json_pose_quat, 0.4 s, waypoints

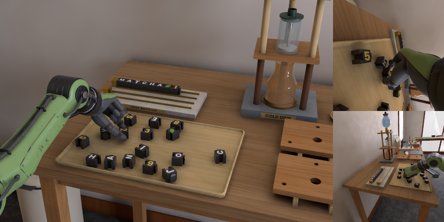R 499 -221 22, 32 -49 -81, 83 55 0, 17, tips 15 24 124, 15 69 125, 7 43 70, -10 40 62. Base. Camera -246 -778 596, 76 44 -49, 50 -87 0
{"arm": {"position": [0.499, -0.221, 0.022], "rotation": [0.272, 0.450, 0.838, -0.147], "gripper": 0.017, "thumb": [0.015, 0.024, 0.124], "index": [0.015, 0.069, 0.125], "middle": [0.007, 0.043, 0.070], "ring": [-0.010, 0.040, 0.062]}, "base": [0.000, 0.000, 0.000]}

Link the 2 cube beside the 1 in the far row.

{"arm": {"position": [0.500, -0.221, 0.022], "rotation": [0.241, 0.481, 0.832, -0.136], "gripper": 0.025, "thumb": [0.014, 0.018, 0.124], "index": [0.015, 0.075, 0.125], "middle": [0.006, 0.043, 0.073], "ring": [-0.010, 0.040, 0.065]}}
